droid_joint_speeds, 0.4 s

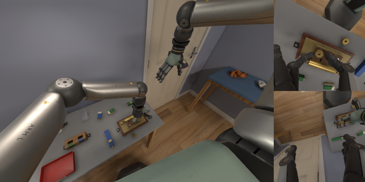R joints -28 136 31 103 -74 36 42, 502 -379 351, 0 0 -100, 0 100 0, 126, tips 0 -75 145, 23 74 147, 0 74 147, -23 74 147. L joints 91 -15 -110 79 -70 5 124, 431 -148 69, 0 0 -100, -50 87 1, 30, tips 0 24 145, 23 -102 130, 0 -24 147, -23 -101 131. Torso joints 782. Base. Camera 132 -30 691, 66 -23 -71, -34 -94 0

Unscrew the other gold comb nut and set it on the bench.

[0.00, 0.00, 0.00, 0.00, 0.00, 0.00, 0.00, 0.00, 0.000, 0.000, 0.000, 0.000, 0.000, 0.000, 0.000, 0.000, 0.000, 0.000, 0.000, 0.000, 0.24, -0.09, -0.31, 0.08, 0.36, 0.25, -1.82, 0.76, 0.000, -0.003, 0.000, 0.000, 0.000, 0.000, 0.000, 0.003, -0.001, 0.000, -0.002, -0.001, 0.002, 0.000, 0.000, 0.000]
